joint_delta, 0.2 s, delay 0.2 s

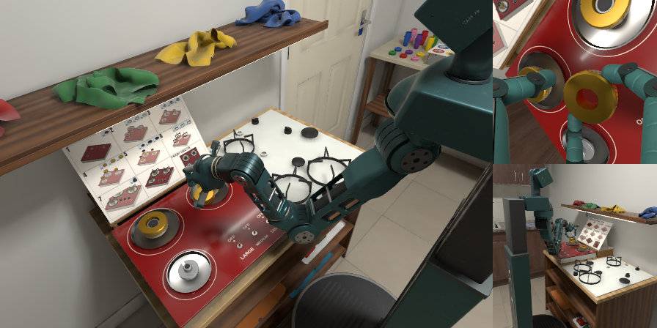R joints -45 31 124 -30 -89 -167, 498 286 200, 48 11 -87, -85 -19 -50, 60, tips 0 -32 150, 36 21 152, -36 21 152. Torso joints 584. Base. Camera -42 585 834, 55 -50 -67, -71 -70 -6

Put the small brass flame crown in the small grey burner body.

R400502446506544522485t500500500i486492497m514492497 B500500500
